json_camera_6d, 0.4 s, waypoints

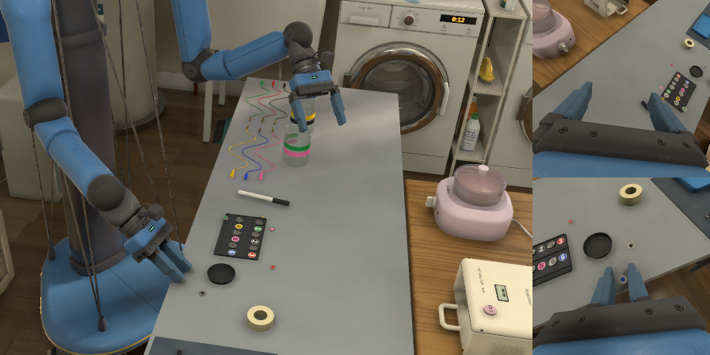R -179 195 1388, 66 73 16, -37 50 -78, 24. L 134 -131 1593, 26 96 -15, -91 19 -36, 94. Camera 967, 6 -83 -56
{"right": {"position": [-0.179, 0.195, 1.388], "rotation": [0.652, -0.459, -0.604, -0.370, 0.503, -0.781], "gripper": 0.024}, "left": {"position": [0.134, -0.131, 1.593], "rotation": [0.320, -0.228, -0.920, -0.912, 0.189, -0.364], "gripper": 0.094}}

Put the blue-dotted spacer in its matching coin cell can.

{"right": {"position": [-0.179, 0.197, 1.389], "rotation": [0.654, -0.457, -0.603, -0.371, 0.502, -0.782], "gripper": 0.012}, "left": {"position": [0.134, -0.130, 1.592], "rotation": [0.320, -0.227, -0.920, -0.912, 0.189, -0.364], "gripper": 0.094}}
